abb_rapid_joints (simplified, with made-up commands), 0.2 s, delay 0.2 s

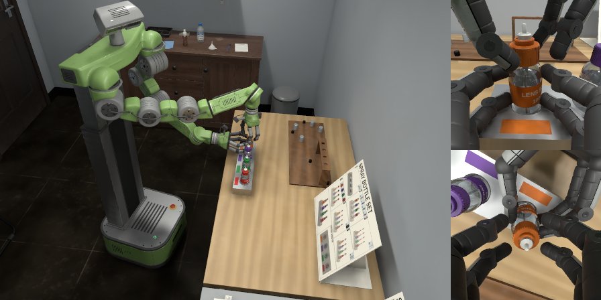R joints -31 67 8 31 51 -135 -49, 619 129 116, 0 0 -100, -66 75 0, 33, tips 18 -25 146, 18 24 147, -18 24 146, -18 -25 147. L joints -23 -46 85 45 -81 -41 -165, 610 126 70, 98 20 -9, 20 -98 0, 28, tips 18 21 146, 18 -22 145, -18 -22 146, -18 23 146. Torso joints 656. Base. Camera 950 -1288 1254, -23 73 -65, 95 32 2
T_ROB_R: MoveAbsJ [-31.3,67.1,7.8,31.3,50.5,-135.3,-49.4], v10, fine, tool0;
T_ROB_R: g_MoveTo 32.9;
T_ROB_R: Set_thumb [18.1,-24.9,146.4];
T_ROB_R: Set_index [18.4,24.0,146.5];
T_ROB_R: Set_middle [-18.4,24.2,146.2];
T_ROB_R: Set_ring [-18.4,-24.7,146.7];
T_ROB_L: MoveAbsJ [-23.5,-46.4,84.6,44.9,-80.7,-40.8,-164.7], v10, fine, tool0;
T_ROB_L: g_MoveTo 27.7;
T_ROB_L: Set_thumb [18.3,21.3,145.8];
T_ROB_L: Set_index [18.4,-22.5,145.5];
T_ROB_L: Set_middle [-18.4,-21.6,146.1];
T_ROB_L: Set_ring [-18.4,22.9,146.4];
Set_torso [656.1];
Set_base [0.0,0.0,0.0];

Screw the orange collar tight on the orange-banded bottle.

T_ROB_R: MoveAbsJ [-31.2,68.1,3.1,36.6,52.2,-137.5,-100.5], v150, fine, tool0;
T_ROB_R: g_MoveTo 29.7;
T_ROB_R: Set_thumb [18.1,-22.9,146.4];
T_ROB_R: Set_index [18.4,21.0,146.5];
T_ROB_R: Set_middle [-18.4,22.2,146.2];
T_ROB_R: Set_ring [-18.4,-21.7,146.7];
T_ROB_L: MoveAbsJ [-23.5,-46.3,84.5,44.8,-80.7,-40.8,-164.6], v10, fine, tool0;
T_ROB_L: g_MoveTo 12.8;
T_ROB_L: Set_thumb [18.4,6.6,140.7];
T_ROB_L: Set_index [19.4,2.6,135.5];
T_ROB_L: Set_middle [-17.4,2.5,136.9];
T_ROB_L: Set_ring [-17.4,-4.0,135.4];
Set_base [0.0,0.1,0.0];
